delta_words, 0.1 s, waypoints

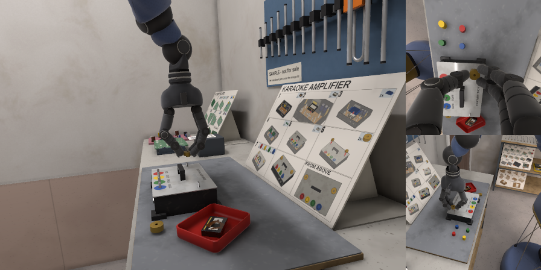R -56 142 677, 1 100 1, 98 -1 20, 14, tips 0 -20 176, 15 17 178, -15 17 178. Base. Camera 252, -1 16 99, 100 7 0

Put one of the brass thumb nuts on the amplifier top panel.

R left 3 down 7 near 3 tipnear 1 ccw 4 close 13t500507498i500495498m500494498 B500500500
